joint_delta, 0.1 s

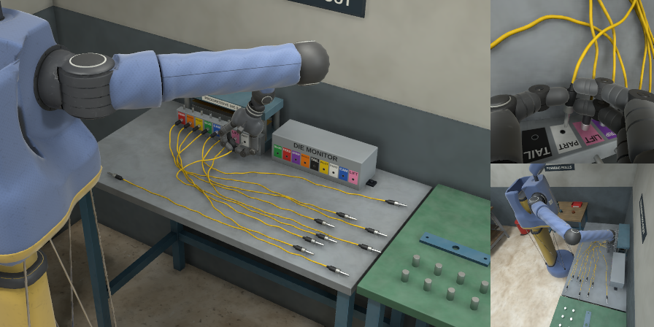R joints 87 48 -116 91 -47 16 47, 781 -274 38, -3 41 -91, 5 91 41, 4, tips 0 -16 158, 15 10 160, -15 12 160. Torso joints 845. Base. Camera -1207 -1220 1414, 76 35 -55, 41 -91 0

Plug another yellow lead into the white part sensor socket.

R499503501504504493500496t500518489i500486491m500485491 B500500500
